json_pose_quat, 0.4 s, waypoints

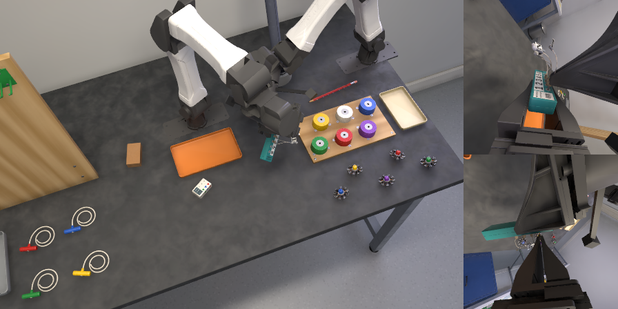R 280 -128 967, 4 58 -82, -66 62 41, 4. L 277 -147 931, 76 -53 -37, -4 -61 79, 29. Camera 802 -421 1863, -48 14 -87, 38 92 -6
{"right": {"position": [0.280, -0.128, 0.967], "rotation": [0.123, -0.333, 0.893, 0.277], "gripper": 0.004}, "left": {"position": [0.277, -0.147, 0.931], "rotation": [0.405, 0.812, 0.168, 0.386], "gripper": 0.029}}

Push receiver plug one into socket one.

{"right": {"position": [0.279, -0.129, 0.965], "rotation": [0.117, -0.331, 0.895, 0.277], "gripper": 0.000}, "left": {"position": [0.277, -0.146, 0.930], "gripper": 0.019}}
